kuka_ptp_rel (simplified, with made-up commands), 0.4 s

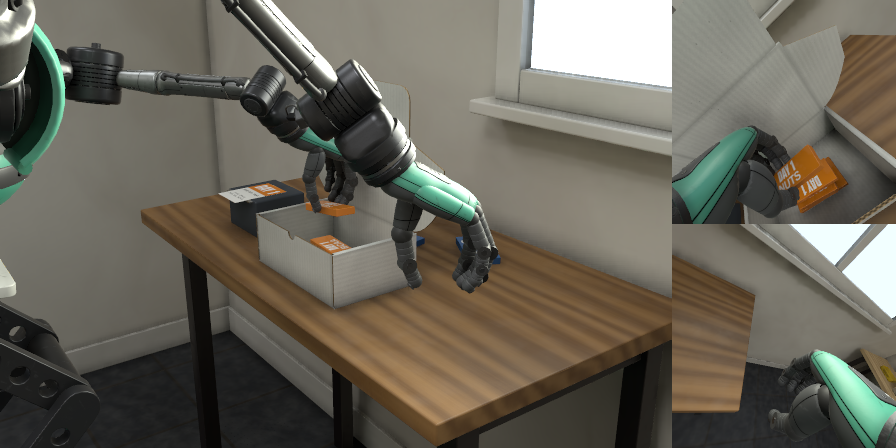R joints -1 137 -24 121 -110 23 -98, 440 -451 973, 0 1 -100, 90 -43 0, 34, tips 15 22 124, 21 72 125, 4 72 125, -13 73 122, -28 75 109. L joints 80 22 -83 85 43 -71 64, 594 3 908, 0 0 -100, -100 7 0, 31, tips 14 -21 124, 21 -67 125, 4 -67 126, -12 -63 122, -28 -64 109. Torso joints 266. Base. Camera -55 -1026 1298, 51 79 -33, 84 -55 -2

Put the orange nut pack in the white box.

R: PTP_REL {A1 -0.14, A2 -0.06, A3 -0.04, A4 -0.20, A5 0.12, A6 -0.16, A7 -0.17}
R: GRIP(34.0)
L: PTP_REL {A1 0.17, A2 -0.86, A3 0.06, A4 -1.00, A5 0.49, A6 -0.25, A7 -0.74}
L: GRIP(16.3)
L: SET_thumb({thumb_x 2.2, thumb_y 0.0, thumb_z 0.1})
